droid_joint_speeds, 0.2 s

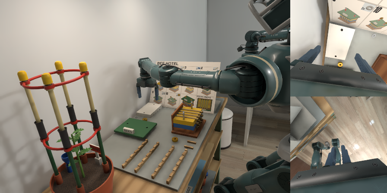R joints 118 63 -102 130 -72 91 65, 329 -228 194, 0 1 -100, 3 -100 -1, 18. L joints 89 26 -85 40 -94 92 -49, 633 292 111, 0 0 -100, -89 -46 0, 110. Torso joints 301. Base. Camera -340 852 566, 81 -45 -37, -52 -85 -11

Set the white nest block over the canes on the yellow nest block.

[0.00, 0.00, 0.00, 0.00, 0.00, 0.00, -0.01, 0.84, 0.00, -0.01, 0.00, -0.01, 0.00, 0.00, 0.00, 0.00, 0.000, 0.000, 0.000, 0.00]
